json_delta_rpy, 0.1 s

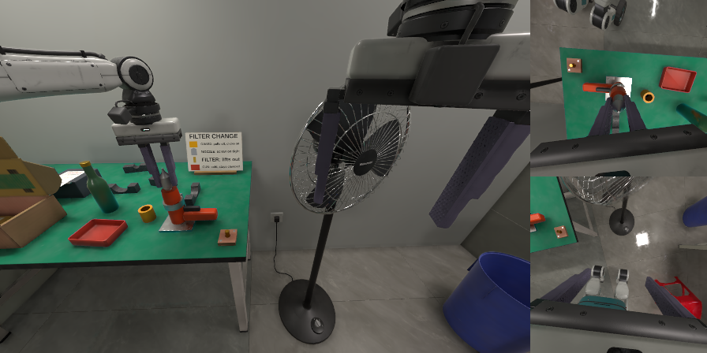R 370 -49 278, 0 0 -100, 0 -100 0, 128. L 466 422 159, 0 1 -100, -54 84 0, 27. Base. Camera 156 29 421, 82 27 -51, 32 -95 0

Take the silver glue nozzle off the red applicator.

{"left": {"position": {"x": 0.5, "y": 0.0, "z": 0.6}, "rotation": {"roll": 0.1, "pitch": 0.0, "yaw": 11.9}, "grip": 0.00}}
